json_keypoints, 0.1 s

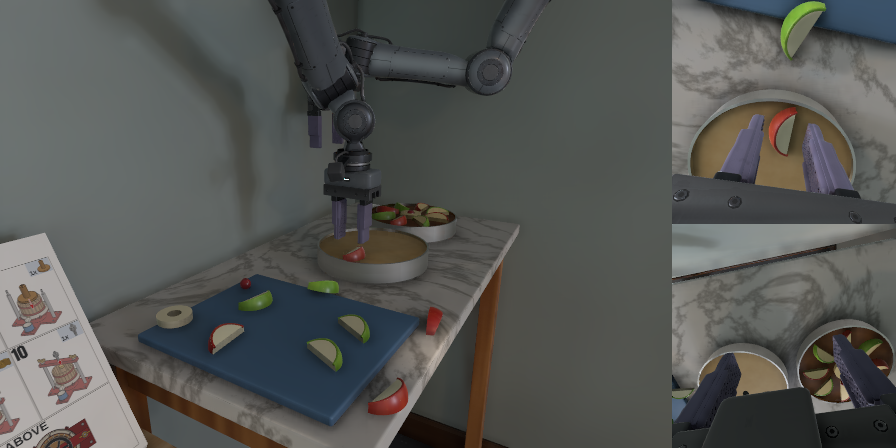R 497 -56 230, 0 0 -100, 0 -100 0, 94. L 304 178 91, 0 0 -100, 100 -2 0, 39. Base. Camera -70 886 351, 48 -83 -29, -87 -50 0
{"right": {"points": [497.3, -56.4, 350.2, 497.3, 0.6, 230.2, 497.3, -113.4, 230.1]}, "left": {"points": [303.3, 177.7, 210.8, 333.3, 177.7, 90.9, 273.9, 178.7, 90.7]}, "base": [0.0, 0.0, 0.000]}

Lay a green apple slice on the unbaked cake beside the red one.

{"right": {"points": [497.4, -56.4, 350.4, 497.4, 0.6, 230.4, 497.4, -113.4, 230.4]}, "left": {"points": [305.2, 213.5, 214.5, 333.4, 217.9, 94.2, 274.3, 224.5, 95.3]}, "base": [-0.1, 0.1, 0.000]}
